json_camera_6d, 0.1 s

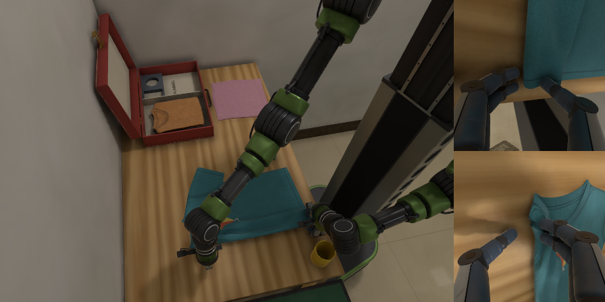R -72 322 1036, -10 26 96, -22 -95 23, 31, tips 0 -26 145, 12 22 147, -12 22 147. L 291 245 1096, -8 34 94, -23 -92 31, 29, tips 0 24 146, 12 -22 147, -12 -22 147. Base. Camera 1050, 1 -60 -80
{"right": {"position": [-0.072, 0.322, 1.036], "rotation": [-0.970, 0.189, -0.152, -0.220, -0.948, 0.231], "gripper": 0.031, "thumb": [0.000, -0.026, 0.145], "index": [0.012, 0.022, 0.147], "middle": [-0.012, 0.022, 0.147]}, "left": {"position": [0.291, 0.245, 1.096], "rotation": [-0.969, 0.195, -0.150, -0.233, -0.921, 0.311], "gripper": 0.029, "thumb": [0.000, 0.024, 0.146], "index": [0.012, -0.022, 0.147], "middle": [-0.012, -0.022, 0.147]}, "base": [0.000, 0.000, 0.000]}

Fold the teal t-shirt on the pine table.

{"right": {"position": [-0.072, 0.319, 1.031], "rotation": [-0.970, 0.189, -0.151, -0.223, -0.940, 0.257], "gripper": 0.041, "thumb": [0.000, -0.033, 0.146], "index": [0.012, 0.025, 0.146], "middle": [-0.012, 0.025, 0.147]}, "left": {"position": [0.292, 0.242, 1.091], "rotation": [-0.969, 0.195, -0.150, -0.235, -0.912, 0.336], "gripper": 0.034, "thumb": [0.000, 0.026, 0.146], "index": [0.012, -0.024, 0.147], "middle": [-0.012, -0.025, 0.147]}, "base": [0.000, 0.000, 0.000]}
